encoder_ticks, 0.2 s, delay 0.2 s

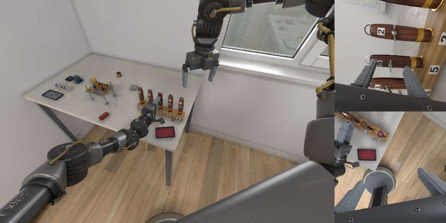R joints 129 33 -127 98 -72 29 149, 538 -310 1133, 0 0 -100, 0 -100 0, 110. L joints 59 -6 -109 49 30 -16 -20, 694 -172 914, 75 -65 -10, 1 15 -99, 56. Torso joints 781. Camera 125 -27 1476, 64 -23 -74, -34 -94 0
3513,2428,601,3168,1229,2381,3746,110,2714,1979,811,2602,2387,1866,1820,56,781

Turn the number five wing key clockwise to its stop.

3513,2428,602,3169,1229,2381,3747,110,2742,2087,765,2840,2456,1751,1758,56,781
